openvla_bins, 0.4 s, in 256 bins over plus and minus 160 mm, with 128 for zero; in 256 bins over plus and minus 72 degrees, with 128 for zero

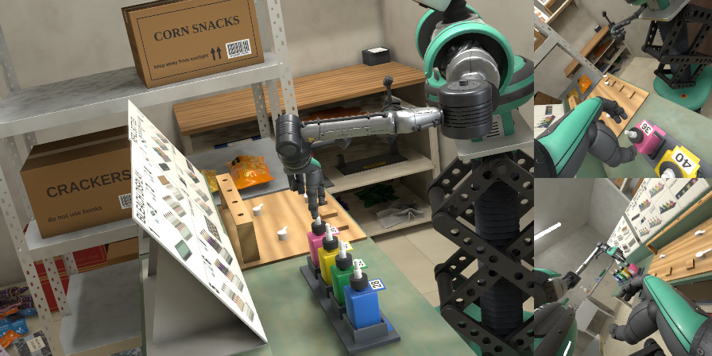R 372 -140 1715, 45 25 -86, -88 31 -37, 51, tips 15 14 124, 24 80 126, 6 80 125, -10 40 66, -21 39 60. L 105 60 1352, 17 93 34, -17 36 -92, 51, tips 16 -14 124, 24 -79 126, 6 -80 125, -10 -41 63, -22 -40 57. Base. Camera 707, -17 -92 -34

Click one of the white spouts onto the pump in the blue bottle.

128 128 128 128 128 128 135 128 128 128 128 128 128 128 128 128 128 128 128 128 128 128 99 108 189 118 73 108 133 128 128 128 128 128 128 128 128 128 128 128 129 128 128 129 128 128 128
